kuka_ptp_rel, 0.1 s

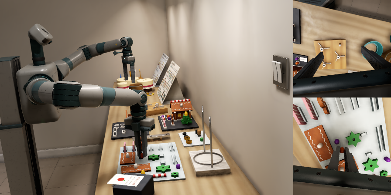R joints 109 68 -121 111 -88 75 -15, 523 -439 45, 0 0 -100, 82 -57 0, 16. L joints 115 65 -101 101 -78 99 -129, 553 449 226, 0 0 -100, -28 96 0, 128. Torso joints 609. Base. Camera 411 -1873 643, 10 97 -23, 99 -13 -8

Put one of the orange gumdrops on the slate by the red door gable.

R: PTP_REL {A1 1.23, A2 -1.34, A3 0.30, A4 1.71, A5 1.00, A6 0.57, A7 4.15}
R: GRIP(13.4)
L: PTP_REL {A1 -0.05, A2 0.00, A3 -0.02, A4 0.01, A5 -0.03, A6 -0.05, A7 0.01}
